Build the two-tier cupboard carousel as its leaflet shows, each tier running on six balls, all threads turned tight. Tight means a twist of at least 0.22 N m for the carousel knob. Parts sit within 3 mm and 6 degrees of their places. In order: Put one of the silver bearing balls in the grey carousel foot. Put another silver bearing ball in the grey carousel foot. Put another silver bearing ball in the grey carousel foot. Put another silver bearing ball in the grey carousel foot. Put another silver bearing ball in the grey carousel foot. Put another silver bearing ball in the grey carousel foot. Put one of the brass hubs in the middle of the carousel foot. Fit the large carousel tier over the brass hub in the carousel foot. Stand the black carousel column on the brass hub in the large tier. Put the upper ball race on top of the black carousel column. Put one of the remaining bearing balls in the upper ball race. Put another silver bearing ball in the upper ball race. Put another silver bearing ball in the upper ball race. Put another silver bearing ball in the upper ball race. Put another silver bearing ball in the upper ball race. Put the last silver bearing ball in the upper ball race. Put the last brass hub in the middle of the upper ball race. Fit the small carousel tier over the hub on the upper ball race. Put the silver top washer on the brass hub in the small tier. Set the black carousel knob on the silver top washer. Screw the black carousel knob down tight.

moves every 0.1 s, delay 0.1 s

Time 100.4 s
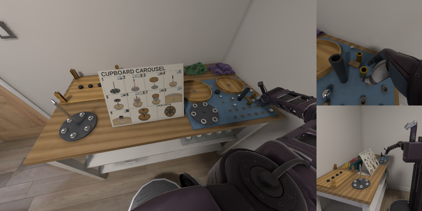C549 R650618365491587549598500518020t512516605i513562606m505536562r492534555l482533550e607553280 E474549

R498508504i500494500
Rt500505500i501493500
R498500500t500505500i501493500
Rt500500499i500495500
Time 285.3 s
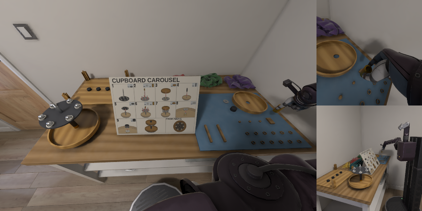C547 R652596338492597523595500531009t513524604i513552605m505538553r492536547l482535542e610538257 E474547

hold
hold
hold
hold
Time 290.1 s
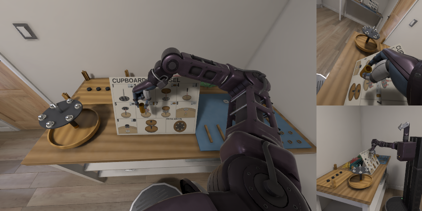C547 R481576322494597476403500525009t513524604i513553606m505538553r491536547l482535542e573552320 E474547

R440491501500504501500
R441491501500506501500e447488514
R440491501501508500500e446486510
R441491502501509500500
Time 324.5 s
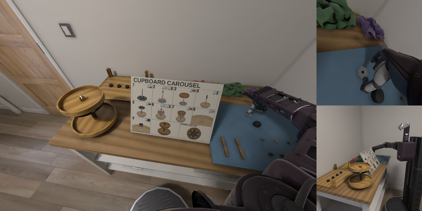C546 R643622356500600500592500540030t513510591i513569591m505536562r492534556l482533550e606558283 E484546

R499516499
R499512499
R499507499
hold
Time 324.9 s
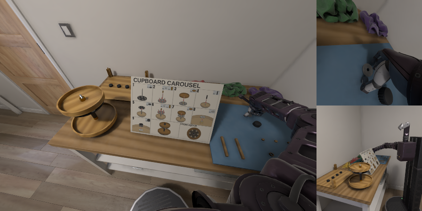C546 R643629356500600500592501540030t513510591i513569591m505536562r492534556l482533550e605560285 E484546

R499501499
hold
Rt500504500i500495501
Rt501505500
hold
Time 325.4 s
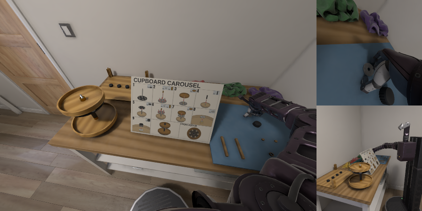C546 R643629356500600500592500540027t513512591i513566591m505536562r492534556l482533550e605560285 E484546

R499501500t501504500i501495500
Rt500503500i500495500
Ri501495500
Ri501495501
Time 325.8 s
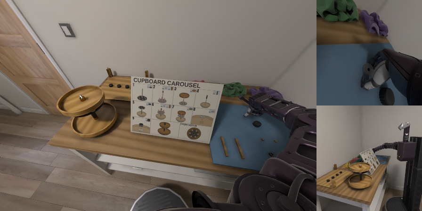C546 R643629356500600500592500540020t514516591i514562591m505536562r492534556l482533550e604560285 E484546

Rt500501500i500495501
Rt500499500i500499500
Rt500502499i500497499m500500498r500500498l500500498
Rt500503499m500500497l501500498
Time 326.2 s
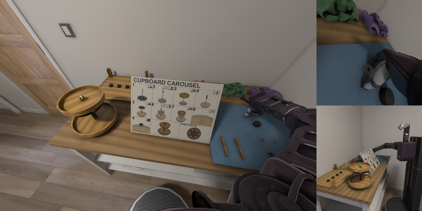C546 R643629356500600500592500540020t513516591i514560591m505536562r492534556l482533550e604560285 E484546

Rt501505499i501495499r500500497
Rm500500497l501501498
Rm500500497r500500498
Rr500500498l500500498
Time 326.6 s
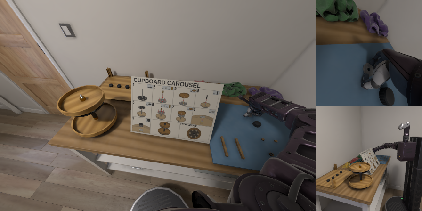C546 R643629356500600500592500540019t514517590i514560591m505536559r492534553l482533547e605560285 E484546

Rm500500497r500500498l500500498
R499499500
R499496500t500503499r500501498l500501498
R499491500
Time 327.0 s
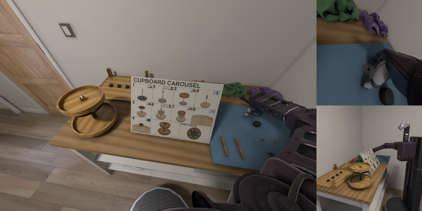C546 R643629356500600500592500540019t514517591i514560592m505536555r492534550l482534545e604560285 E484546

R498486499m500501499
R502480494500501500500
R509473485500503500500r500501499
R520475473500505500500
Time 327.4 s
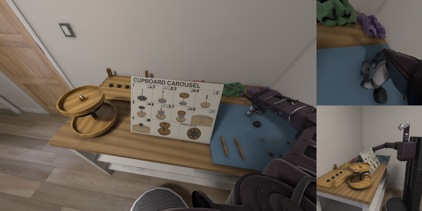C546 R645622354500600500592500538019t514517591i514560592m505537554r492535549l482534544e607557281 E484546

R528484462500506500500
R534493456500507500500
R535498453500508500500
R534500454500508500500
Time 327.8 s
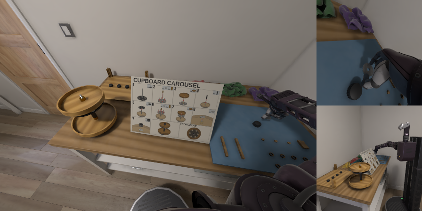C546 R656618340500600500595500531019t514517591i514560592m505537554r492535549l482534544e611554272 E484546

R533500456500507499500
R531500459500507499500
R528501462500507500500e504499485
R524502467500506500500e503501489
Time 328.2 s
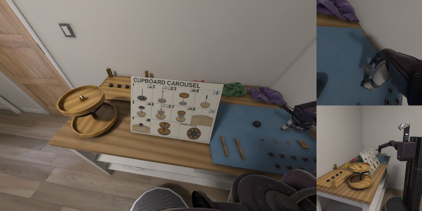C546 R669618323500600500598500521019t514517591i514560592m505537554r492535549l482534544e614551263 E484546

R522503470499505500500e501501493
R519505474499504500500e501501497
R517508477500504499500
R512510484500503499500
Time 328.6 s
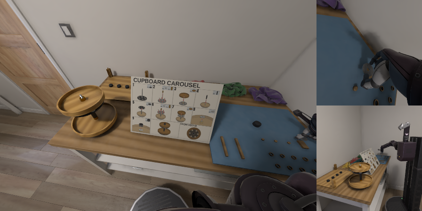C546 R678620311500600500599500514019t514517591i514560592m505537554r492535549l482534544e614551259 E484546

R507513490
R502513495
R499511498
R498506499
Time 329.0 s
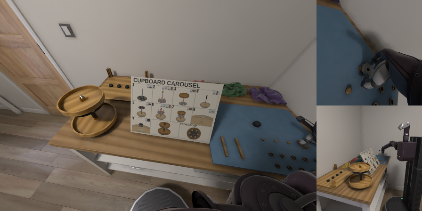C546 R681626307500600499599500512019t514517591i514560592m505537554r492535549l482534544e614552260 E484546

R498502500
hold
hold
R498499500
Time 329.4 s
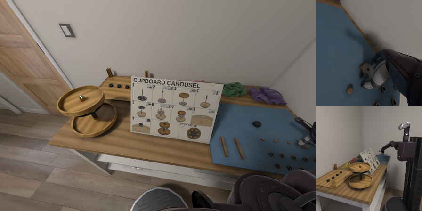C546 R681627307500600499599500512019t514517591i514560592m505537554r492535549l482534544e614553261 E484546

hold
hold
hold
R497500501
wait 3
Ri501496498
Rt499501500i500498500
Rt500499500i500501500
Rt500496500i500503500
Rt498494501i499506500
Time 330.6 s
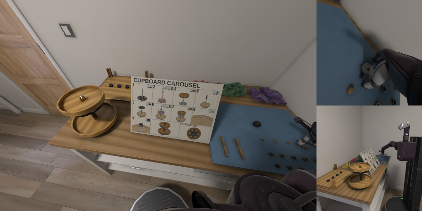C546 R681627308500600499599500512019t514517591i514561592m505537554r492535549l482534544e614553262 E484546

Rt498494500i499508500m500499504r500500502l500500501
Ri499505500m500500505
Rm500500505r500499505l500499505
Rt501500500m500500504l500499504
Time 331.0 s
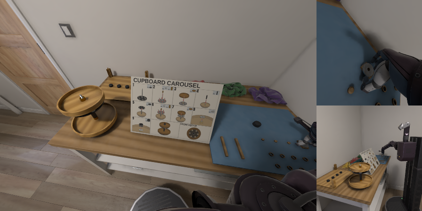C546 R681627308500600499599500512029t512511591i513568592m505537559r492535551l482534546e614553262 E484546

R499501499m500500503r500499504
R499503499501500501500t501504500i500495500m500500503r500499503l500499502
Rt501506500
Ri501495500
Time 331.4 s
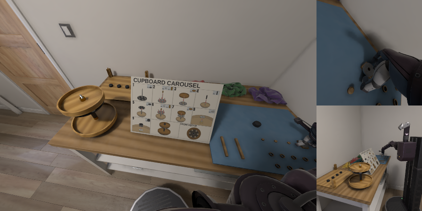C546 R681628308500600500599500512027t513512591i513566592m505537562r492534555l482533549e614553262 E484546

Ri501495500
Ri501495500
Ri500495500
Rt499499499i500498499m500500499r500500499
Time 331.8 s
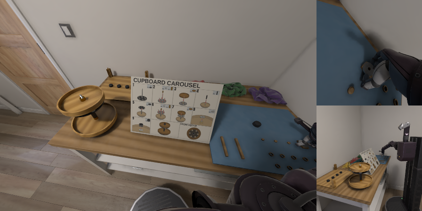C546 R681628308499600500599500512020t514516591i514561592m505537563r492533556l482532550e614554262 E484546

Rt499502499i500497498m500500497r500500498l501501498
Rt500503499r500500497
Rt501505499i501495499m500500497
Rm500500497r500500497l500500498
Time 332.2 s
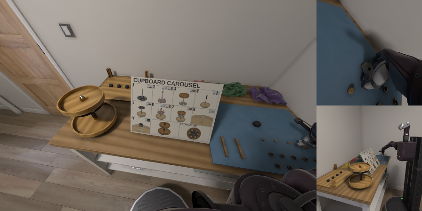C546 R681628308499600500599500512019t513517590i514560591m505537560r492533554l482533548e614554262 E484546

Rl500500498
Rm500500497r500500498
Rr500500498l500500498
R498497500
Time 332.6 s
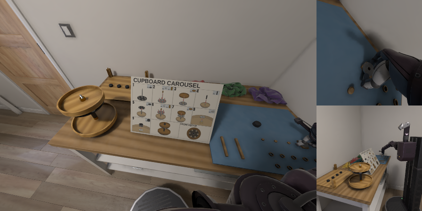C546 R681628308499600500599500512019t514517590i514560592m505537557r492533551l482533546e614554262 E484546

R498494500t499503499m500500498r500501498l500501498
R498490500
R498486499
R498487500
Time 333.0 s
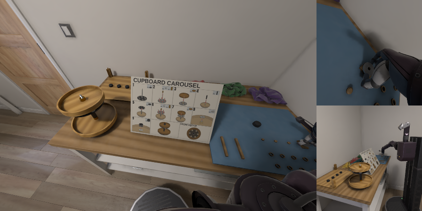C546 R681626308499600500599500512018t514518591i514560592m505537555r492534549l482534544e614553261 E484546

R498492499r499501499
hold
R498499500
hold
hold
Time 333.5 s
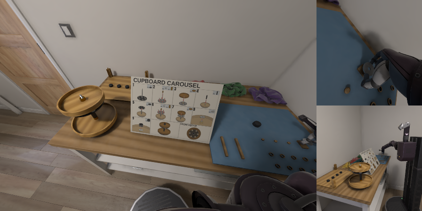C546 R681623308499600500599500512018t514518591i514560592m505537555r491535548l482534544e614552259 E484546

R498495500e500497501
R498488500e500490501
R498479500e500482501
R498473500e500477500
R498470499e500475499
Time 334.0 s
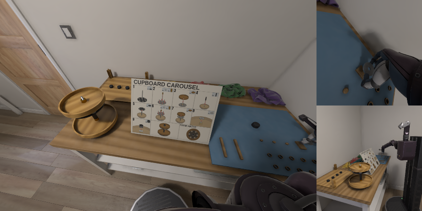C546 R681623308499600500599500512018t514518591i514560592m505537555r491535548l482534544e614550259 E484546

R498471499e500475500
R498472500e500476501
R498475500e500477502
R498476500e500477503
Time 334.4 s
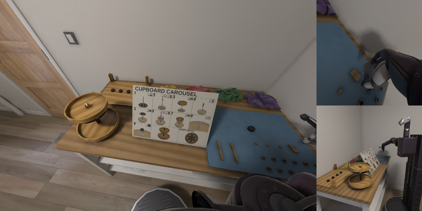C546 R681621308500600500599500512018t514518591i514560592m505537555r491535548l482534544e614551258 E484546

R498477500e500477503
R498480500e499478505
R498486500e499484505
hold
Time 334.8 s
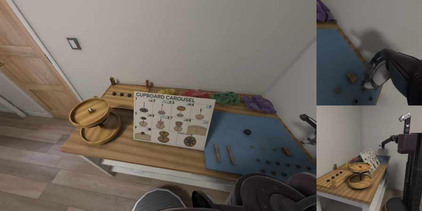C546 R681622307499600500599501512018t514518591i514560592m505537555r491535548l482534544e614552258 E484546

hold
hold
hold
hold
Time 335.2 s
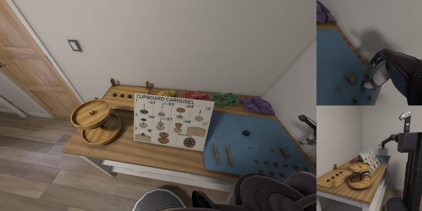C546 R681623307499600500599500512018t514518591i514560592m505537555r491535548l482534544e614552259 E484546

B502502500
R498499500 B508511498
B516523496
B521530495
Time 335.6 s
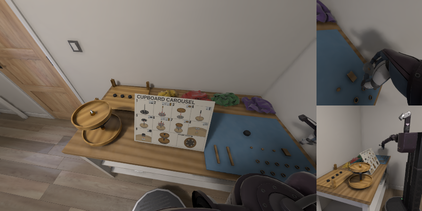C546 R680624308499600501599501512018t514518591i514560592m505537555r491535548l482534544e613552259 E484546

B521529495
B514520497
hold
hold
